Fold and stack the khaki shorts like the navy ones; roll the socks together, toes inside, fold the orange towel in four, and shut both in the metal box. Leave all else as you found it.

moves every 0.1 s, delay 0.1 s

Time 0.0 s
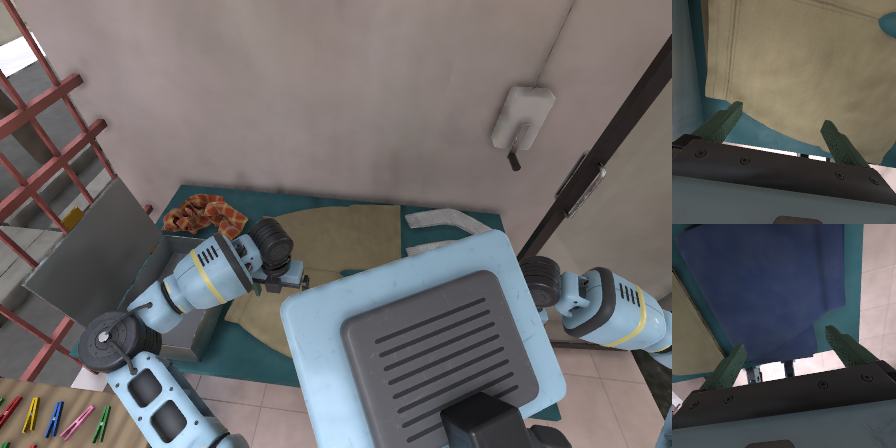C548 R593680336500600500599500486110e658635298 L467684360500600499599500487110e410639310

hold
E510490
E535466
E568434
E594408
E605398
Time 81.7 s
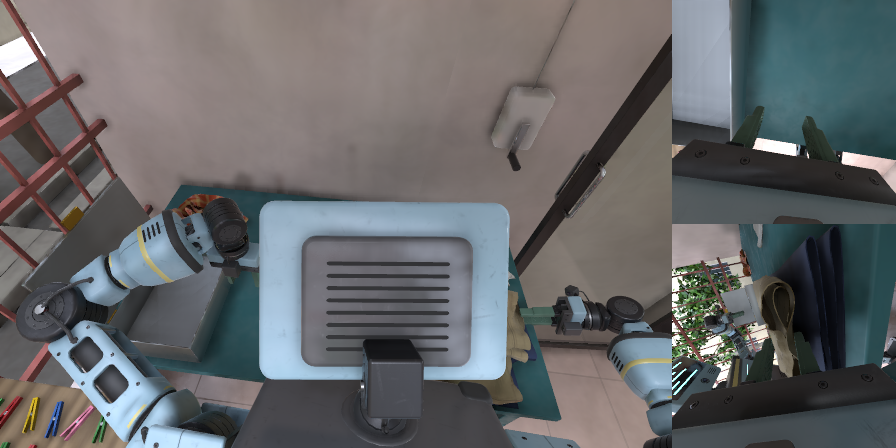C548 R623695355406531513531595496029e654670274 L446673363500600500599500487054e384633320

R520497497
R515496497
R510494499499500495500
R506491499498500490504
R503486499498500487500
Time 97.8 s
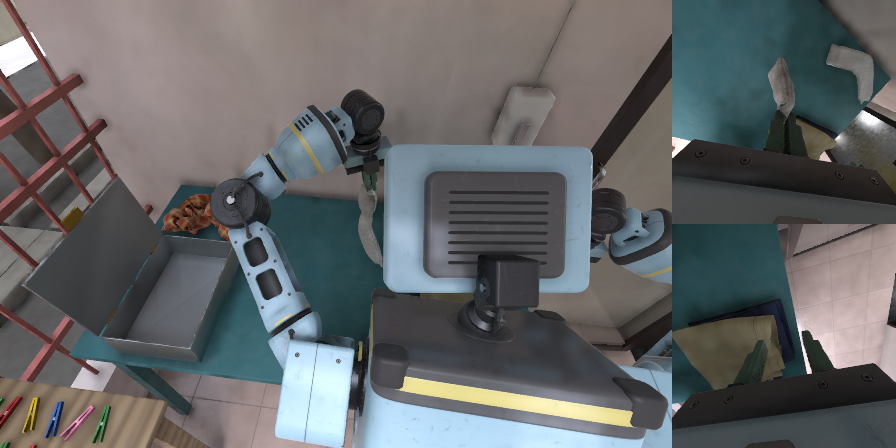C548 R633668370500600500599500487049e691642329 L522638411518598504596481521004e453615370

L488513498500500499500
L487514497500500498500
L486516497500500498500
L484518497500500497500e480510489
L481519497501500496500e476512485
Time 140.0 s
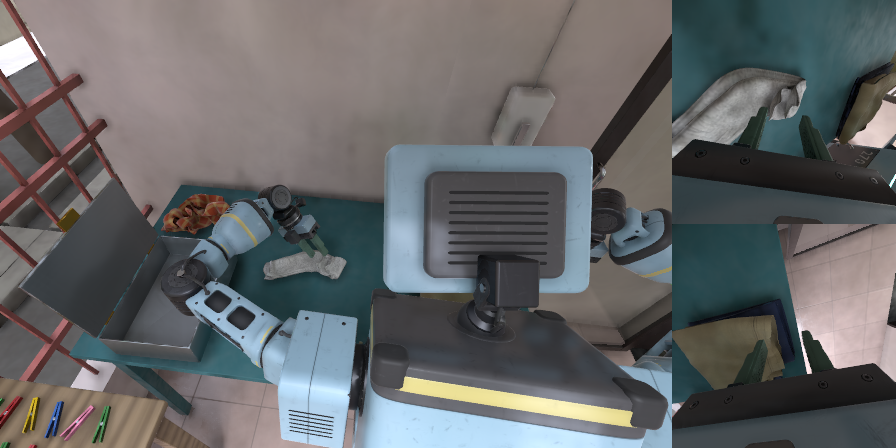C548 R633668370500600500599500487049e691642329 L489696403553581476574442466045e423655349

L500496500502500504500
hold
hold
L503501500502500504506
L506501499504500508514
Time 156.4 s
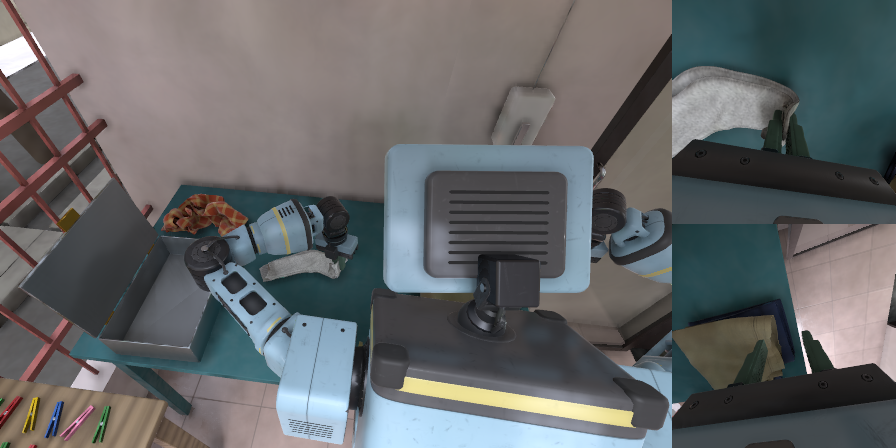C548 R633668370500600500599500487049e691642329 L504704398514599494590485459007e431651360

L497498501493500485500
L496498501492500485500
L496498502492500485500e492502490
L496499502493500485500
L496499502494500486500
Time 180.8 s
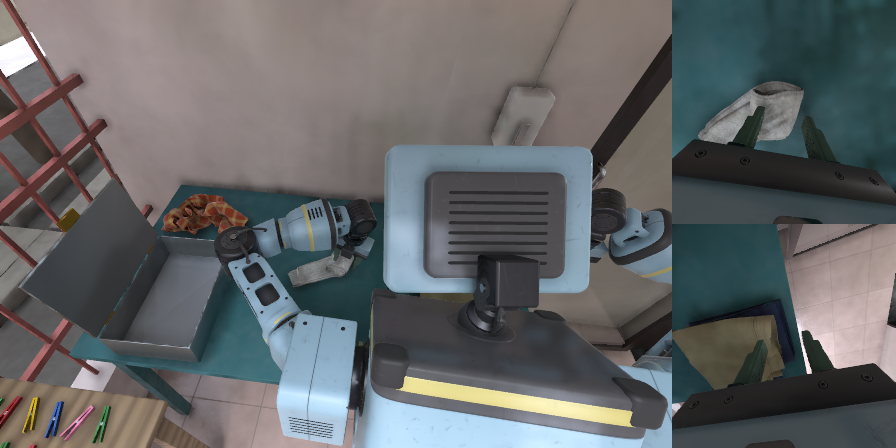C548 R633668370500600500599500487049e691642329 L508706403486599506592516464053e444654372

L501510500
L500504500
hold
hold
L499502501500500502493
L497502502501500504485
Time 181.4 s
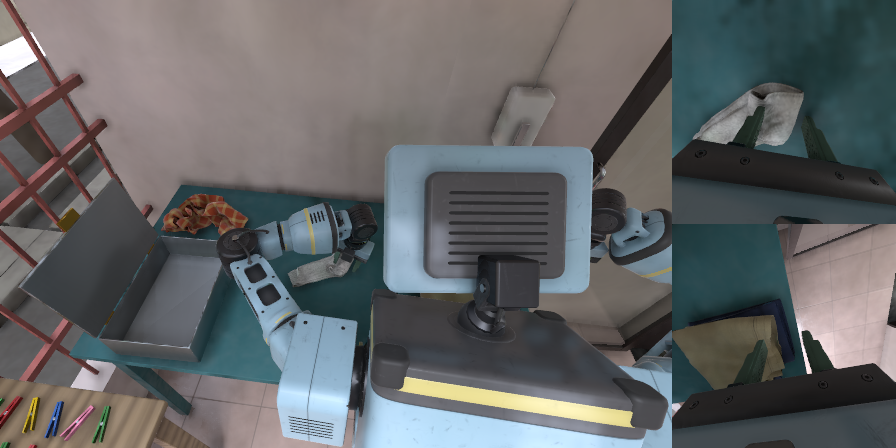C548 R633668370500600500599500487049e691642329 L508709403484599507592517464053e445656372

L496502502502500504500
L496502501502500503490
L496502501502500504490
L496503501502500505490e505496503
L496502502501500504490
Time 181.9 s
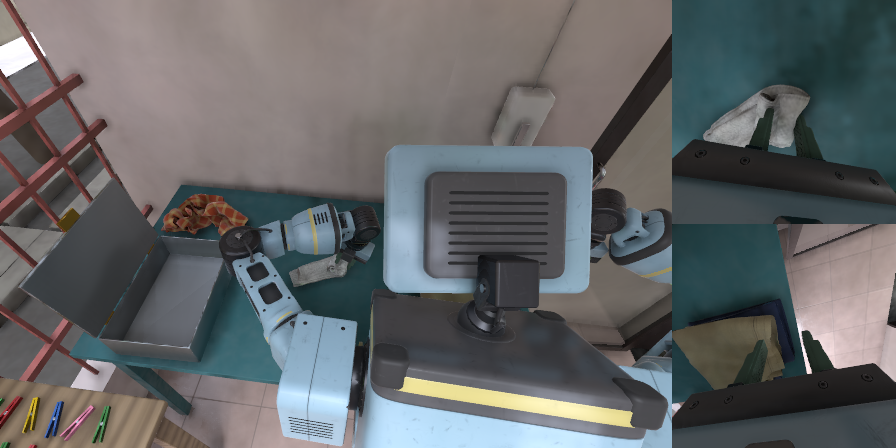C548 R633668370500600500599500487049e691642329 L506709403476597510590526465028e447655373

L496502501500500503490
L496502501
L496502501500500500493
L497502501500500500493
hold
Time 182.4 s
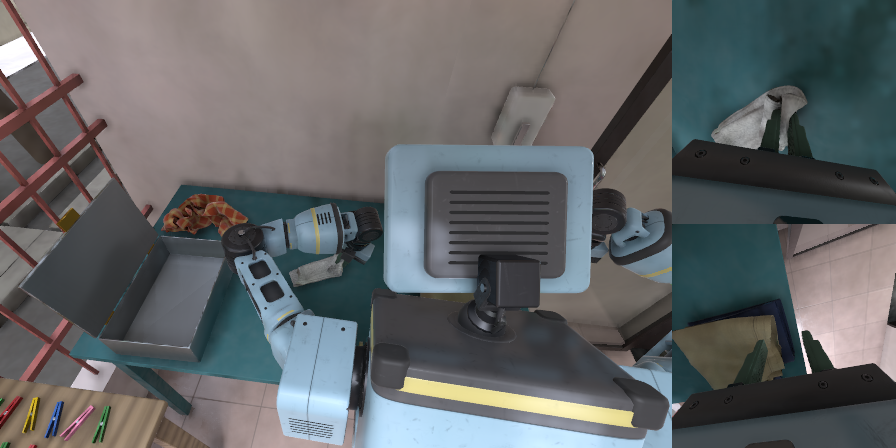C548 R633668370500600500599500487049e691642329 L504708404471595512588531465011e447654374

L499503501500500500494
L499503501500500499494
L499502500
hold
hold
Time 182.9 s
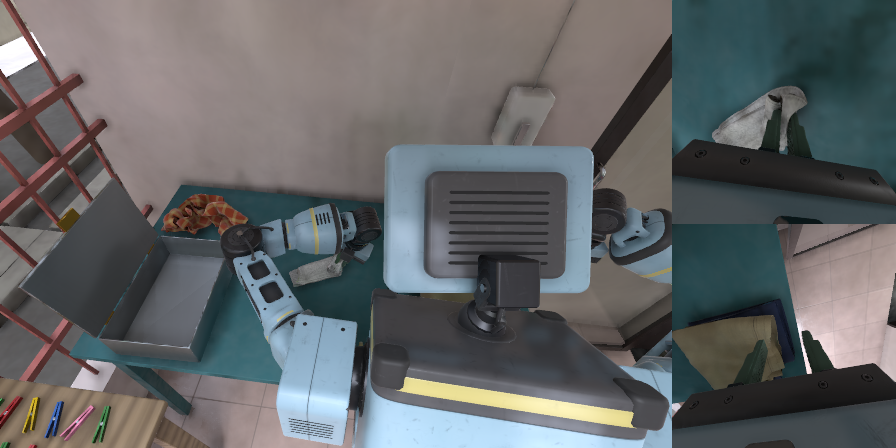C548 R633668370500600500599500487049e691642329 L504708404472595512589531465010e447654374

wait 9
L499499500498498495500
L499495500496496490500
L498493500495495488500
L498492500495495487500
L498492500495495487500
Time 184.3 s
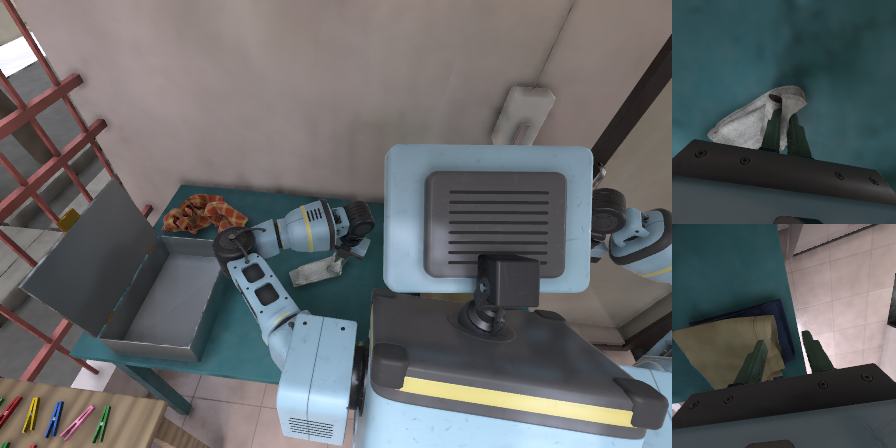C548 R633668370500600500599500487049e691642329 L504706404482598507593519468010e443654371

L498492499496495488500
L498492499497494488500
L498493500497494487500
L497494500496494487500
L497494499497494487500
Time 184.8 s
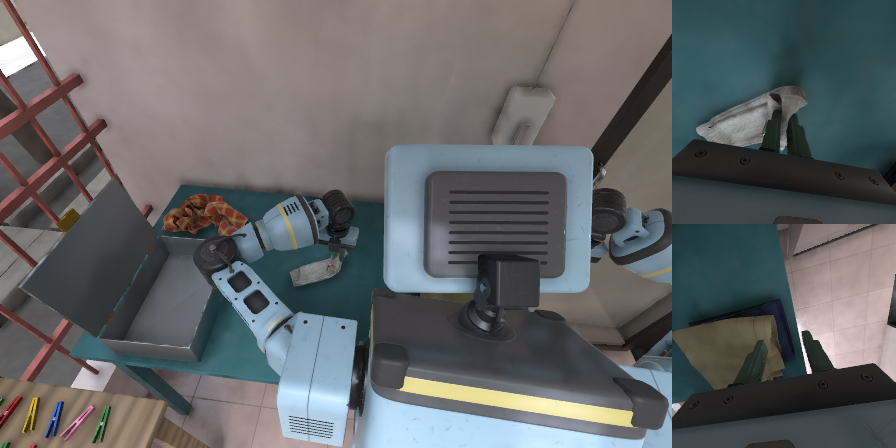C548 R633668370500600500599500487049e691642329 L503702404506600499597494478010e435654364

L497494499498493487500
L496494499498493487500
L495495499498493487500
L494494499498493487500
L494495498499493487500
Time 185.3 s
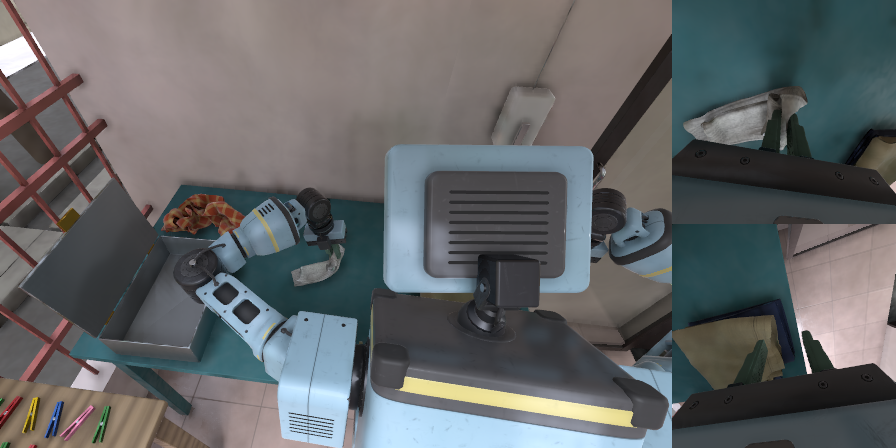C548 R633668370500600500599500487049e691642329 L501699403530595498595470491010e427655354

L493495498499492487500
L493496498499492487500
L493497498500492487500
L493498498501492487500
L492499498501492487500
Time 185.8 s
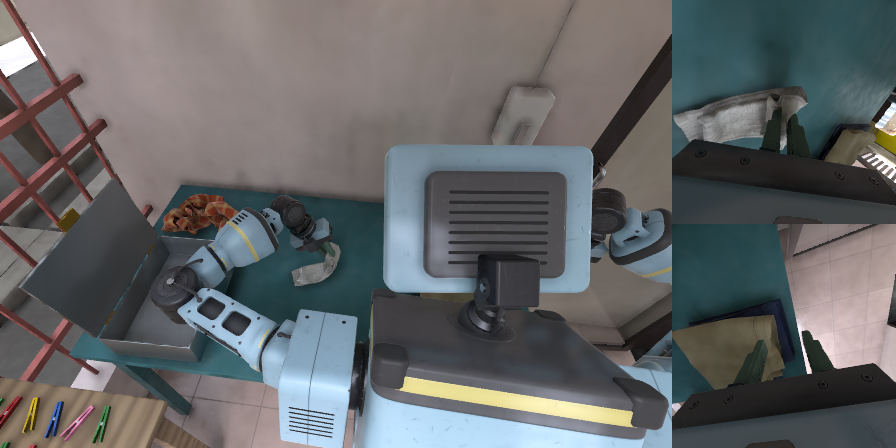C548 R633668370500600500599500487049e691642329 L497696402552585503585448505010e419654342

L492499498501491487500
L492500498501491487500
L491501498502491486500
L490501498503490486500
L490501498503491487500
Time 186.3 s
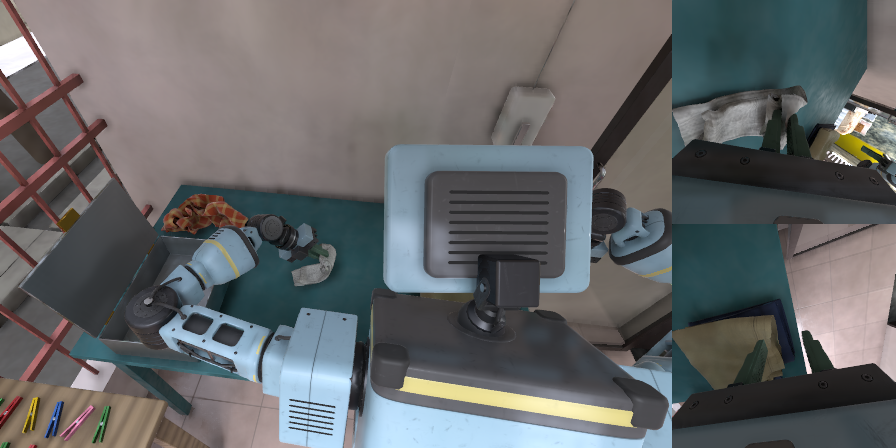C548 R633668370500600500599500487049e691642329 L492696401570569516568428515009e413651327

L491501498503492489500
L493501498502493492500
L495501498502495495500
L497503499501497497500
L498504500
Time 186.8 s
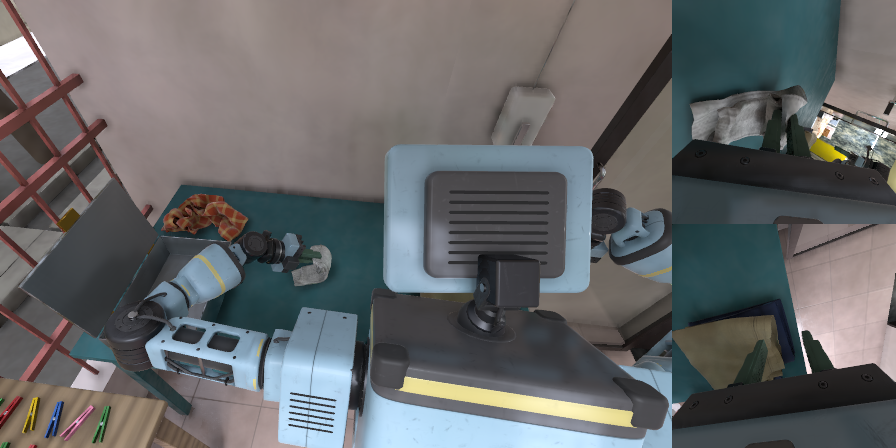C548 R633668370500600500599500487049e691642329 L488696400578555530552417519009e411647318

L499505500500499500500
L500507500500499500500
L500509500
L500509500
L499506500
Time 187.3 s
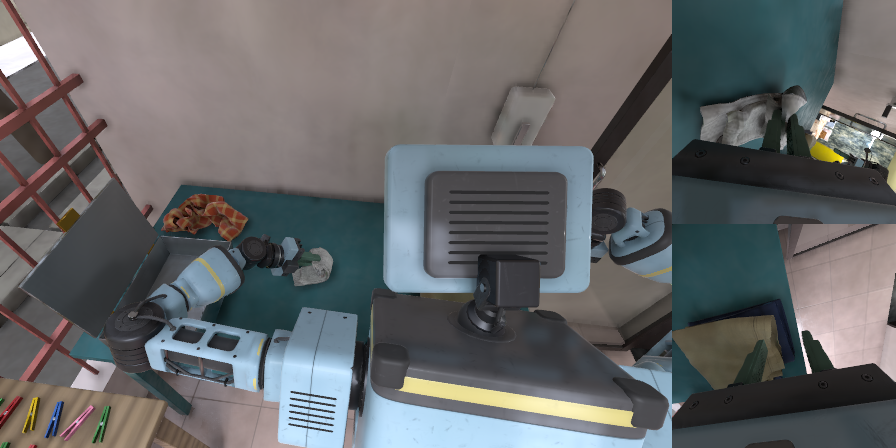C548 R633668370500600500599500487049e691642329 L487700400578554532550416520009e411647317

hold
L500500500
hold
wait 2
L499500498500502500500
L499500497500505500500
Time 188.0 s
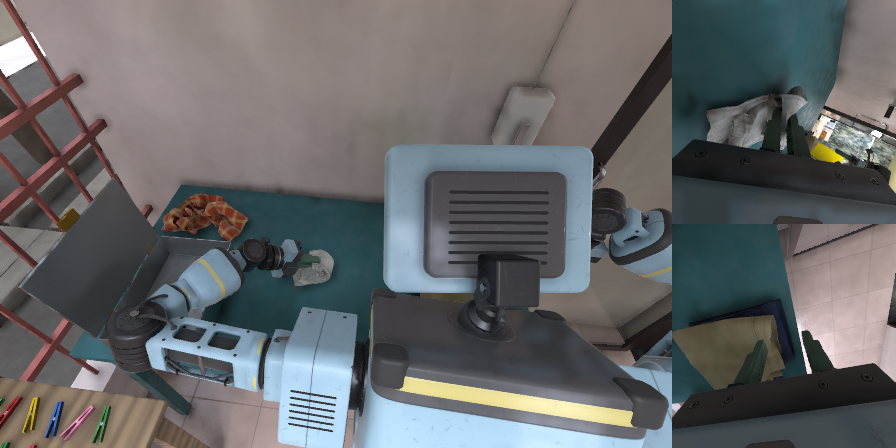C548 R633668370500600500599500487049e691642329 L487701400578554532550416520009e411647318

L498500496500506500500
L498500496500506500500
L498500496500506499500
L498500497500506499500
L499500498
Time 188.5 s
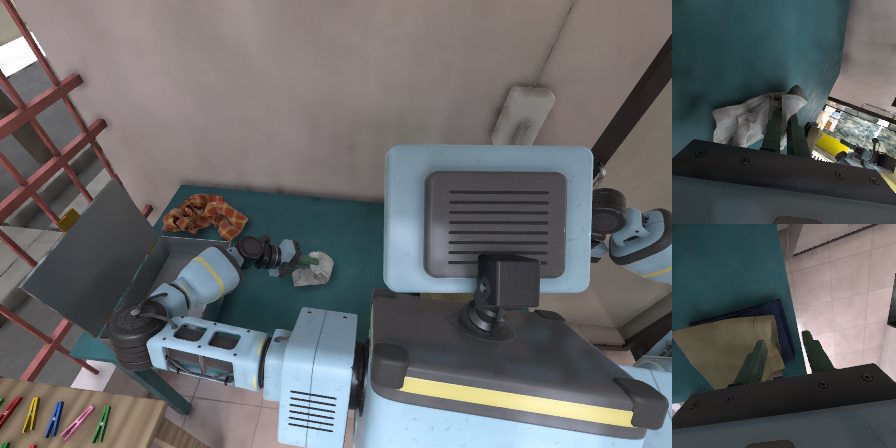C548 R633668370500600500599500487049e691642329 L486701398581554523552416515009e411648319

hold
hold
L500500500500500500510
L500500500500500500513
L500499500
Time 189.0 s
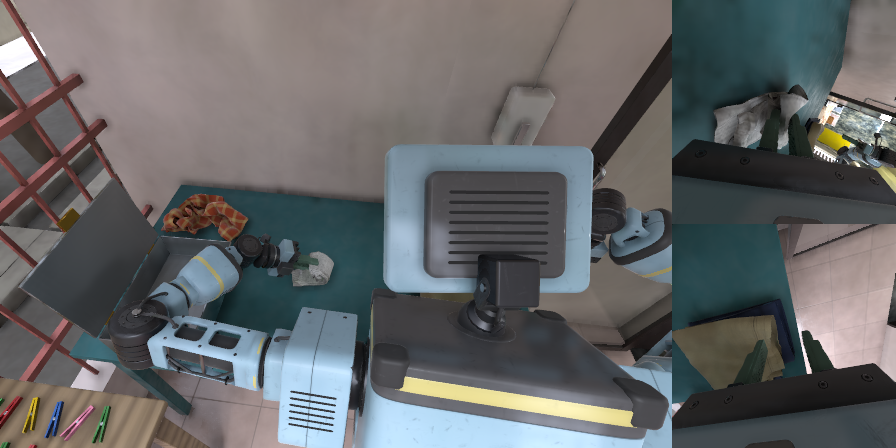C548 R633668370500600500599500487049e691642329 L486701397581554521552416513020e412648319

L499498500
L497497499500500501500
L494497498
L490497497500500501500
L486497497499500502503
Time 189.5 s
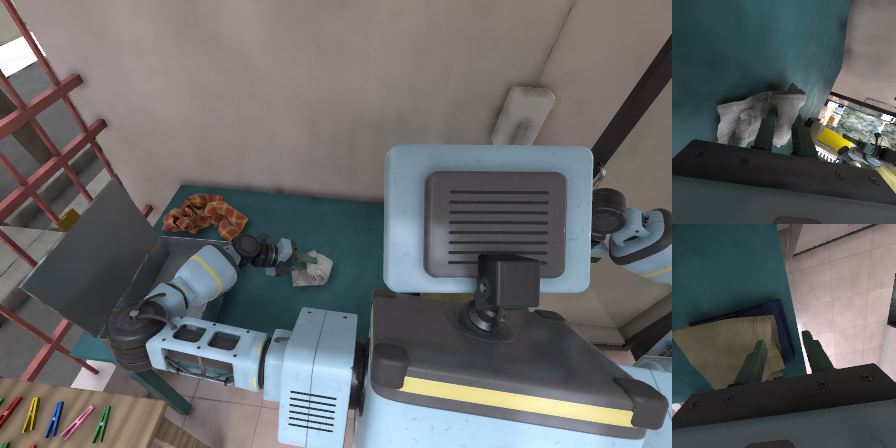C548 R633668370500600500599500487049e691642329 L484700397581555521553416513022e411647318

L485496497499500502500
L485496497499500503500e498499492
L488495497499500503500
L492495498500500503503
L496495499499500505500
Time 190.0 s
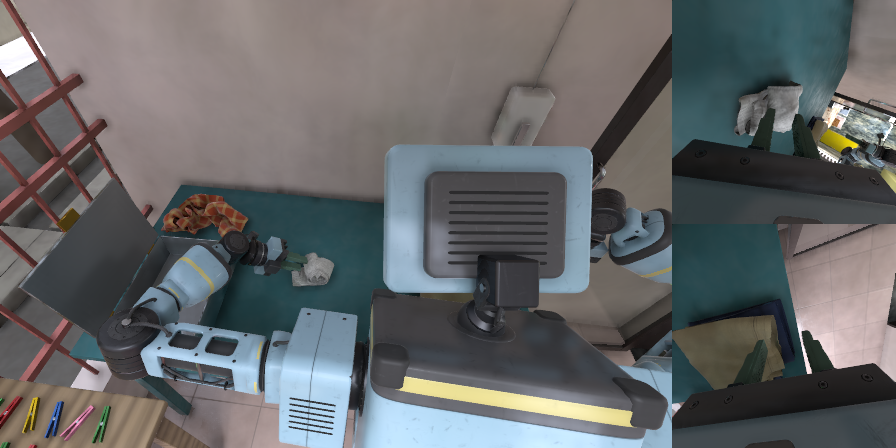C548 R633668370500600500599500487049e691642329 L477698395578559520557419515028e411646314

L500494500498501506503
L502493500498501508500
L502491500498501510504
L502490500498501512500
L503490501497502513505
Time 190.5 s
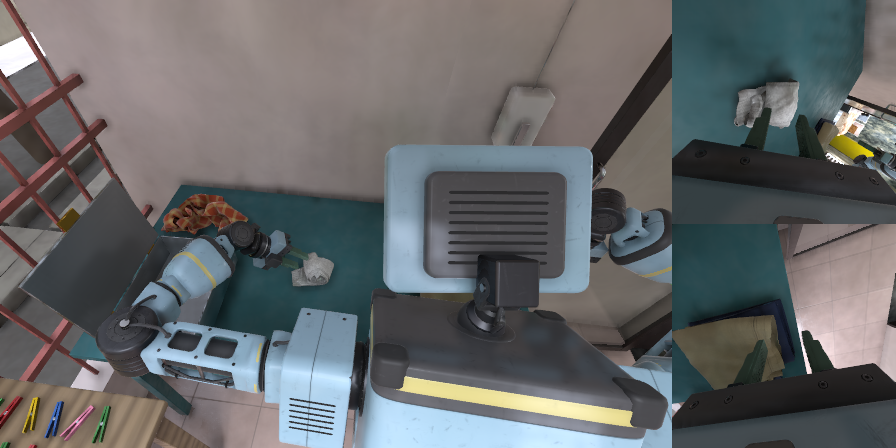C548 R633668370500600500599500487049e691642329 L477694395569571517569429517035e411645314

L505490502497502515500
L505490502497501515500
L503494501498500509500
hold
L500500500
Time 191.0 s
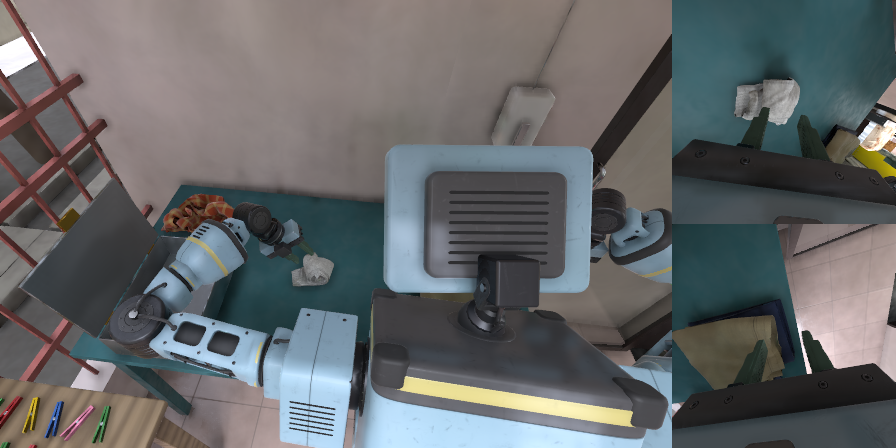C548 R633668370500600500599500487049e691642329 L479689396552585512583447518040e412647322

hold
L501500500500501501500
L503501499500502504500
L507501499499502507504
L510502499499502510500
L512502499499503511500
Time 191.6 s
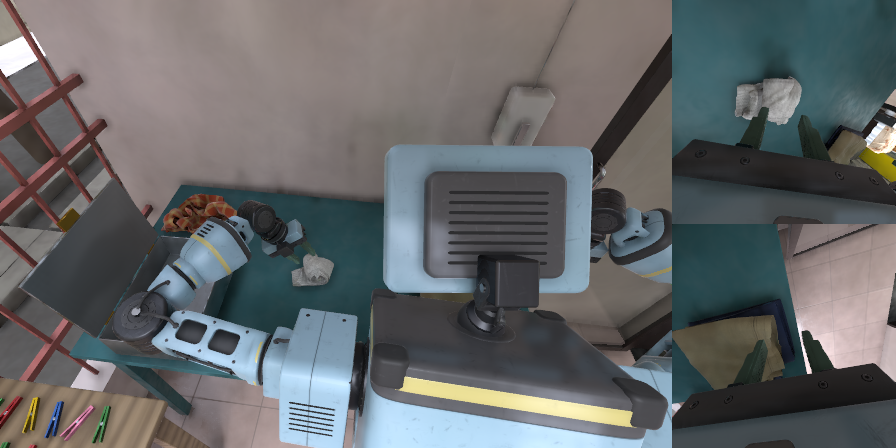C548 R633668370500600500599500487049e691642329 L480690395547588510586452517044e413648325

L513503499499504512500
L515504498499504513505
L515505498499504513500
L515505499499504514503
L515506499498504515500e519504534
